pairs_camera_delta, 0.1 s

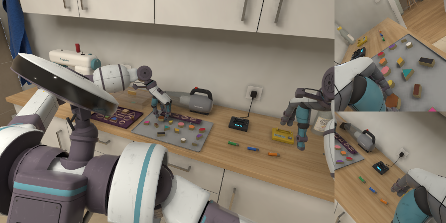R 425 69 716, -3 88 48, 16 -47 87, 119, tips 21 -14 152, 30 130 154, 6 130 155. L -31 26 1183, -2 88 48, -93 -20 32, 14, tips 21 -33 153, 23 -82 155, 9 -54 88. Base. Camera 623, 3 -88 -48

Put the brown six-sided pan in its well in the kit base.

R: position x=+0 y=+0 z=-1 | L: position x=-12 y=-21 z=-9 rotation rx=+0.0 ry=-1.1 rz=-0.6 grip=-14 thumb thumb_x=+2 thumb_y=-18 thumb_z=-4 index index_x=+2 index_y=+17 index_z=-5 middle middle_x=+0 middle_y=+0 middle_z=-4 | base forward=+0 left=+0 turn_left=+0.0
